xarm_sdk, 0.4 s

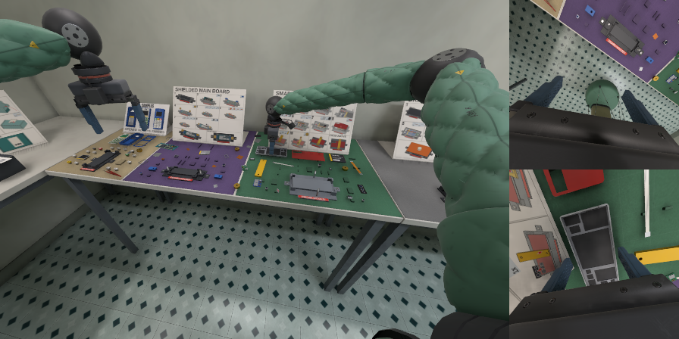R 882 -237 35, 0 0 -100, -94 35 0, 84. L 670 286 278, 0 0 -100, 0 -100 0, 110. Base. Camera 148 -14 486, 78 -14 -62, -17 -98 0
right.set_servo_cartesian([882.0, -237.0, 35.3, -179.9, 0.0, -110.2])
right.set_gripper_position(649)
left.set_servo_cartesian([669.5, 285.5, 278.2, -180.0, 0.1, 0.0])
left.set_gripper_position(850)
base.move(0.0, 0.0, 0.0)

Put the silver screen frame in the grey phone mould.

right.set_servo_cartesian([882.3, -232.8, 26.2, -179.8, 0.0, -110.2])
left.set_servo_cartesian([669.4, 285.6, 278.2, -179.9, 0.2, 0.0])
